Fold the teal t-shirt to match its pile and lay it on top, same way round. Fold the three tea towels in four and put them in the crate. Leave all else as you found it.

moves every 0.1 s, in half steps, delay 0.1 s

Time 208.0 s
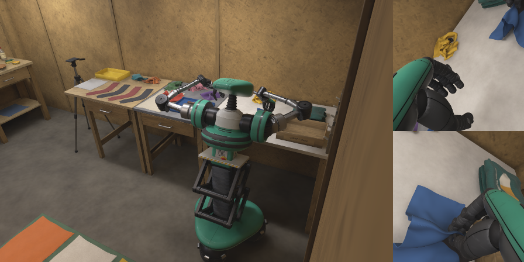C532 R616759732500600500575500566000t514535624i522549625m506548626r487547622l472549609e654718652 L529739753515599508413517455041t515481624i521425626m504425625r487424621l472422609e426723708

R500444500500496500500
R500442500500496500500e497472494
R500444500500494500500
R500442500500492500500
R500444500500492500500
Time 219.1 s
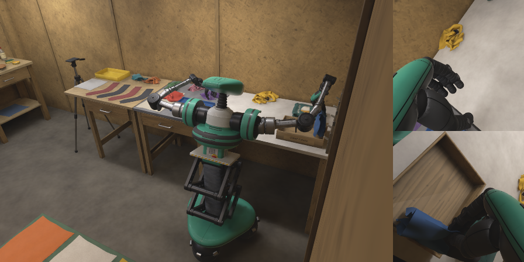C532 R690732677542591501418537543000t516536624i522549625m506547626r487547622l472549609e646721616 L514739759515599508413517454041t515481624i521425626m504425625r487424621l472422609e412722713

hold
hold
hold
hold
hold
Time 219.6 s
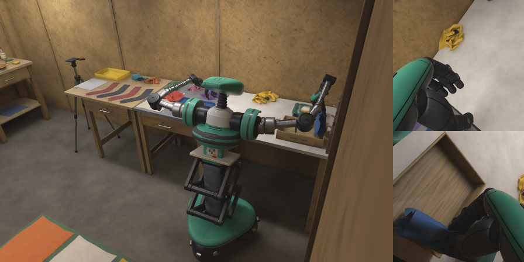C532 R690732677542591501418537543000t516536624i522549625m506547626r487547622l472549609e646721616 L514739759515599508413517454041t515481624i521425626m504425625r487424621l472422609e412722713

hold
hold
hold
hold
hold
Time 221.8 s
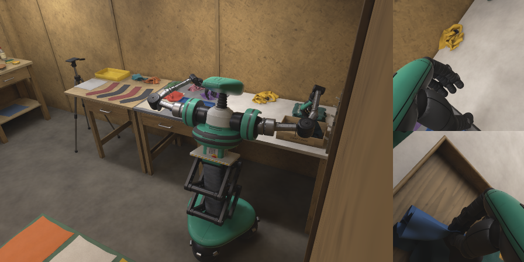C532 R675754684534594495416533544000t516536624i522549625m506547626r487547622l472549609e645726609 L514739759515599508413517454041t515481624i521425626m504425625r487424621l472422609e412722713

R469536517499500510500
R469536517500500508500
R469536517501500510500
R470536516501502510500
R470538516503502511500
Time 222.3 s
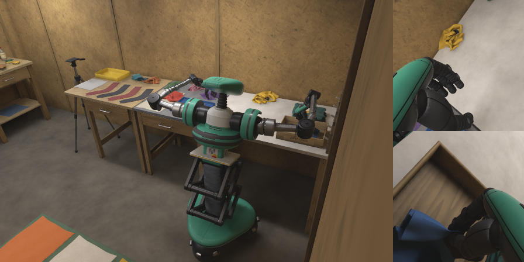C532 R667764688526596494414526544000t516536624i522549625m506547626r487547622l472549609e645728609 L514739759515599508413517454041t515481624i521425626m504425625r487424621l472422609e412722713

R470538516503502511500
R470536516503500511500
R469536517503500511500
R469536517503500514500
R470536516503502517500
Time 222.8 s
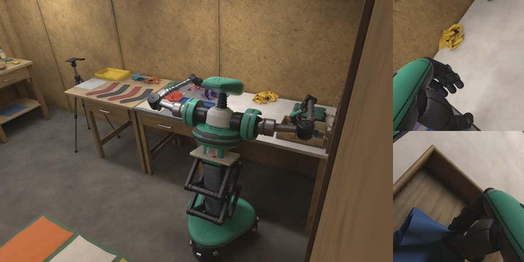C532 R658773692516599496412516545000t516536624i522549625m506547626r487547622l472549609e645730609 L514739759515599508413517454041t515481624i521425626m504425625r487424621l472422609e412722713

R473534516504502518500
R477528514503500517500
R482520510503500514500
R490510504
hold
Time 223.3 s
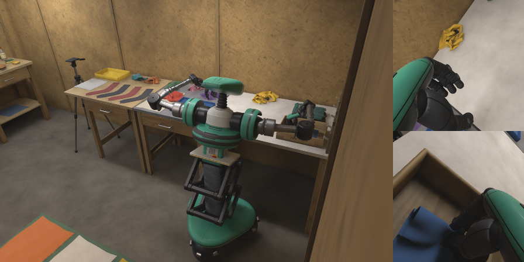C532 R653780695504600498411504546000t516536624i522549625m506547626r487547622l472549609e645731611 L514739759515599508413517454041t515481624i521425626m504425625r487424621l472422609e412722713

hold
hold
R497500503504500507500
R492500506509500514500
R490502504510500518500
R490502504510500518500
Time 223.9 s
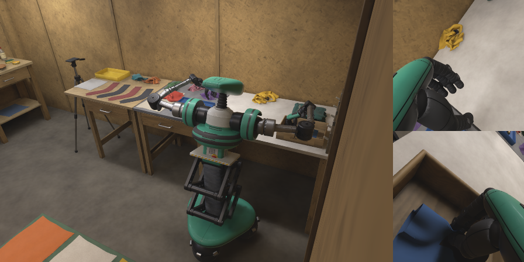C532 R651780696497600502411497546000t516536624i522549625m506547626r487547622l472549609e645732611 L514739759515599508413517454041t515481624i521425626m504425625r487424621l472422609e412722713

R490502504510500518500
R492502506510500516500
R494502503507500510500
hold
hold
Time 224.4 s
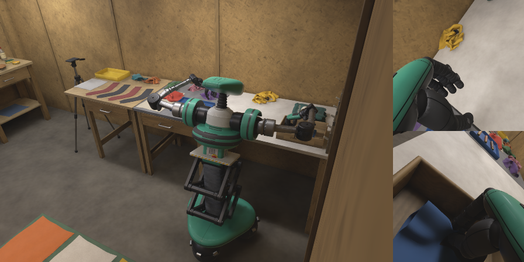C532 R649780697485598509412482545000t516536624i522549625m506547626r487547622l472549609e645732610 L514739759515599508413517454041t515481624i521425626m504425625r487424621l472422609e412722713

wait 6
Rt503527489i497484493m499494496r500502500l500502500
Rt501512496i499498498m499506499r500508500l498508501
Rt500494500i500513500m499515500r500517501l499518501
Rt500488501i500517500m500519501r500519500l500517500
Rt500485501i499519499m500514500
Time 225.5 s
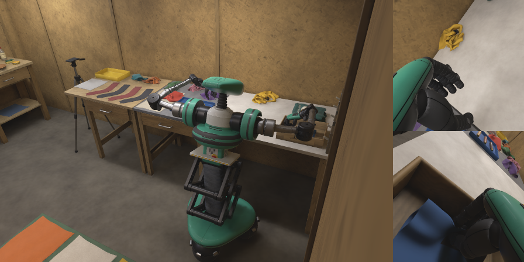C532 R649781697485598509412482545010t515533624i522558626m504560626r487562622l471564610e645732610 L514739759515599508413517454041t515481624i521425626m504425625r487424621l472422609e412722713

Rt500490501i499513499m500510500r500508500l501507499
Rt500497500i499505500r500503500l501505500
Rm500502500
hold
Ri500499500
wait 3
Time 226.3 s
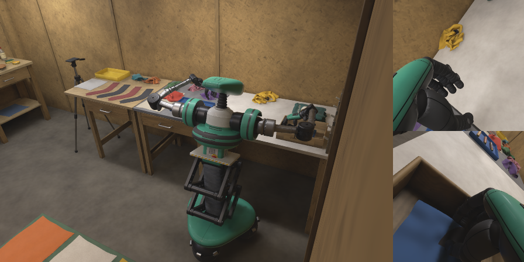C532 R649781697485598509412482545029t515524624i521569625m504569625r487569622l473572609e645732610 L514739759515599508413517454041t515481624i521425626m504425625r487424621l472422609e412722713

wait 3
R500488500
R500470500499500499500
R501448499497500497500
R501430499496500496500
R500424500496502496500e503482506
R496428504496504499500
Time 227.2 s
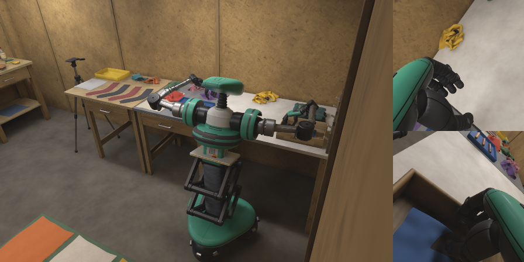C532 R649769697487599507412485546029t515524624i521569625m504569625r487569622l473572609e645730611 L514739759515599508413517454041t515481624i521425626m504425625r487424621l472422609e412722713

R492434509499510501500
R487440516499516501500
R482442524500522500500
R475444531500528500500
R472448534500534500500
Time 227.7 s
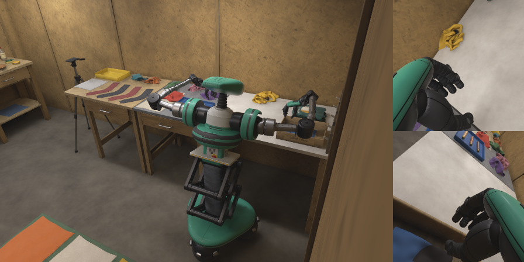C532 R646753701488599507419486557029t515524624i521569625m504569625r487569622l473572609e646728611 L514739759515599508413517454041t515481624i521425626m504425625r487424621l472422609e412722713

R469452537500536500500
R466456540501538501500
R462460541501538501500
R462466541501538501500
R463472540500536500500
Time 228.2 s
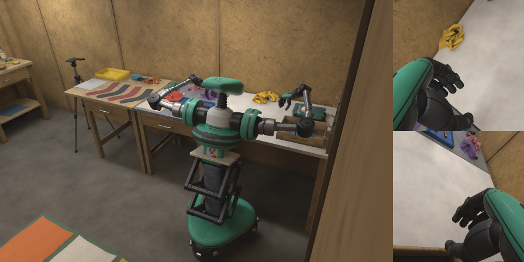C532 R638742711491599510442486580029t515524624i521569625m504569625r487569622l473572609e646726611 L514739759515599508413517454041t515481624i521425626m504425625r487424621l472422609e412722713

R463476537500534500500
R465478535503532500500
R463480534503530500500
R462484535503530500500e503488520
R461484537501530501500e504488521
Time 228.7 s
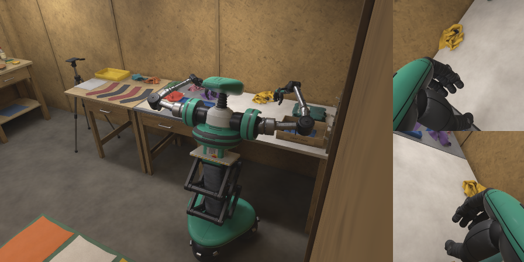C532 R629737720495599514467485593029t515524624i521569625m504569625r487569622l473572609e646725616 L514739759515599508413517454041t515481624i521425626m504425625r487424621l472422609e412722713

R461484537503530500500e503484528
R458488537503530500500
R456486538503530500500
R453490538503530500500
R453490538503530500500
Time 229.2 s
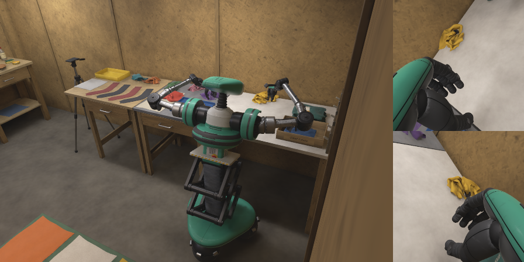C532 R618733730499599517493483598029t515524624i521569625m504569625r487569622l473572609e647721625 L514739759515599508413517454041t515481624i521425626m504425625r487424621l472422609e411722713

R452492540504530501500
R451494541504530501500
R455496537503526500500
R463498528503520500500
R477500517503514500500
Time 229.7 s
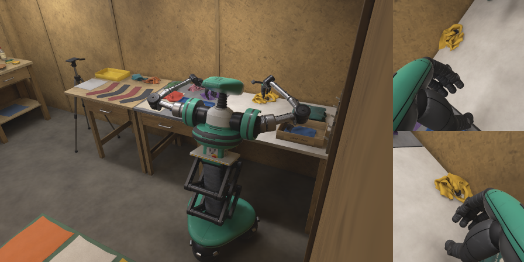C532 R607731740503598520517480597029t515524624i521569625m504569625r487569622l473572609e645717640 L514739759515599508413517454041t515481624i521425626m504425625r487424621l472422609e411722713

R490500507
hold
hold
B502498502
B508492509
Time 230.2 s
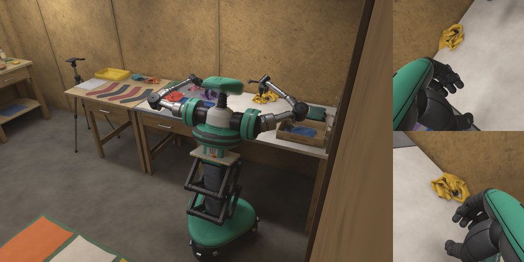C532 R605731742504598521521479595029t515524624i521569625m504569625r487569622l473572609e645717642 L514739759515599508413517454041t515481624i521425626m504425625r487424621l472422609e412722713

B518483518
B527474527
B533468533
B535465537
B535466537
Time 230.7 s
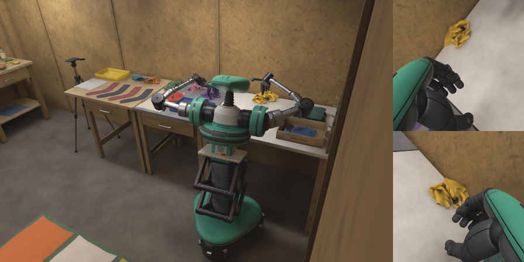C532 R612732756501598521512479597029t515524624i521569625m504569625r487569622l473572609e662717661 L520739765514599509418517446041t515481624i521425626m504425625r487424621l472422609e422722709

B533469534
B527474527
B519482519
B509491509
hold
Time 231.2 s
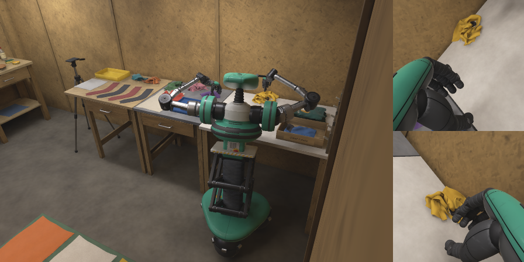C532 R618732770499598521504479598029t515524624i521569625m504569625r487569622l473572609e674717678 L525739771513599510422517439041t515481624i521425626m504425625r487424621l472422609e432722706

hold
hold
hold
R503502503
hold
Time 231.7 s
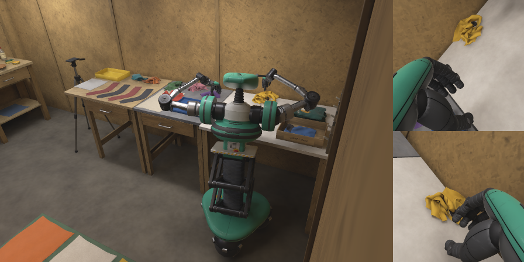C532 R617732769500598521504479598029t515524624i521569625m504569625r487569622l473572609e674717678 L524739770514599510422517439041t515481624i521425626m504425625r487424621l472422609e432722706

hold
hold
hold
hold
R503508511500506500500t500495500i500505500m500505500r500505500l500505500 L504500510
R507518524499512501500t500494500i500506500m500506500r500506500l500506500 L507500521500502500500
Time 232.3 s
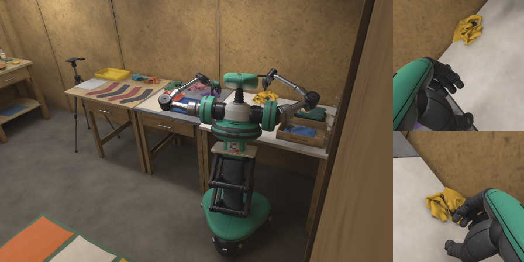C532 R617731769500598521504479598029t515524624i521569625m504569625r487569622l473572609e674717679 L524739770514599510422517439041t515481624i521425626m504425625r487424621l472422609e432722707

R511530542496522501500 L513500535
R517538554496528501500 L516500544500504500500
R517542559496530501500m500501500r500501500 L519500549500504500500
R517544559496530501500 L519500549500504500500
R516542558497530500500 L517498548501504501500
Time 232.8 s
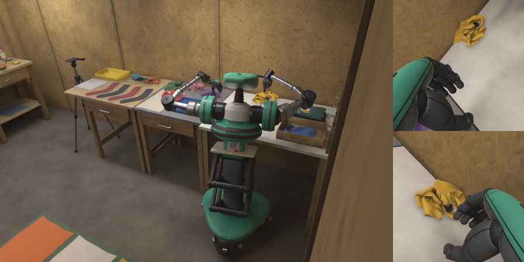C532 R620740781502598517525483595041t515519624i521575625m504575625r487575622l473577609e669719689 L528739780514599509421517441041t515481624i521425626m504425625r487424621l472422609e438730721

R517542557497530500500e468502550 L517498548503504500500
R517542557497530500500e465502550 L517500548503504500500
R517542559496532501500e461506551 L519500549
R517542559496532501500e458506548 L519498549500504500500
R517544557496530501500 L517498548
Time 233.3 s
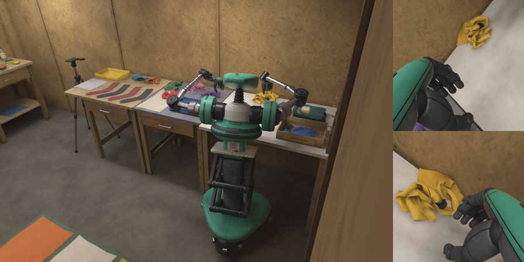C532 R624751796505599512550487586041t515519624i521575625m504575625r487575622l473577609e659720702 L532739793514599510419517444041t515481624i521425626m504425625r487424621l472422609e447736733

R517542557497530500500 L517500548500504500500
R516542555497530500500 L516500547
R514534548497524500500 L514500540503504500500
R510526535497518500500 L510500530
R506512517 L506498514
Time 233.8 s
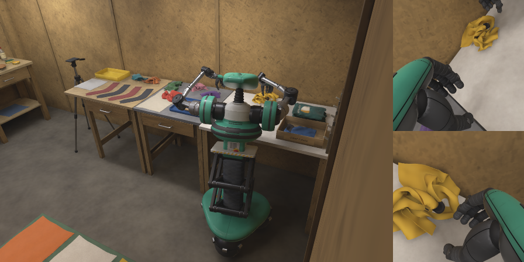C532 R629761810507600507569490572041t515519624i521575625m504575625r487575622l473577609e647723713 L536739804514599509417517447041t515481624i521425626m504425625r487424621l472422609e455738740

R501502504501504499500
hold
hold
R501508501499498501500t500503500i500498500m500498500r500498500l500498500
R503518506497498503500t500505500m500499500
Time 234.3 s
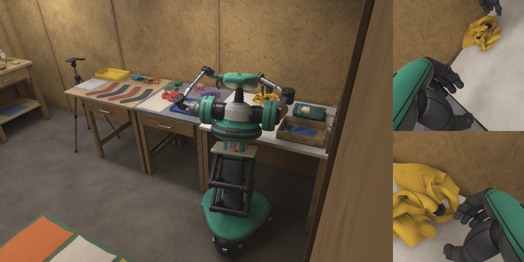C532 R629762811508599507571490570041t515519624i521575625m504575625r487575622l473577609e646723713 L536739806514598510417517447041t515481624i521425626m504425625r487424621l472422609e455738741

R504530507497498506500t500502500m500498500l500499500
R503538508497498506500t500505499i500497500m500498500l500499500
R506544508496498504500t500499500i500499500m500499500
R503544508496500504500
R501544507i500501500
